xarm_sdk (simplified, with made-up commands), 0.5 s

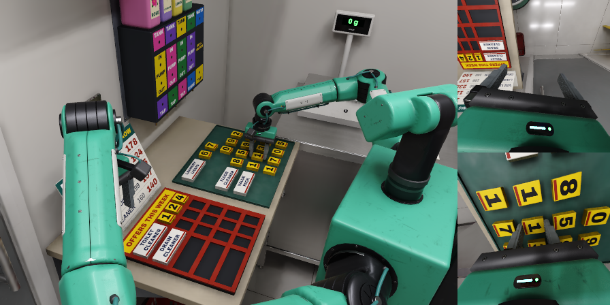R 558 -395 926, 0 0 -100, 97 23 0, 43. L 520 359 1211, 0 0 -100, 0 100 0, 110. Camera 65 701 1730, 41 -72 -56, -85 -52 5
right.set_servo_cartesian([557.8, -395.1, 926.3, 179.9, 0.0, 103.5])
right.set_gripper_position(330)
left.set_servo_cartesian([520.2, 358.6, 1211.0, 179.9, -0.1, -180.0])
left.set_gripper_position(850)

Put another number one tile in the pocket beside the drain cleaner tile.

right.set_servo_cartesian([559.2, -327.2, 960.3, 179.6, 0.1, 103.6])
right.set_gripper_position(254)
left.set_servo_cartesian([520.1, 358.8, 1211.0, 180.0, -0.1, -180.0])
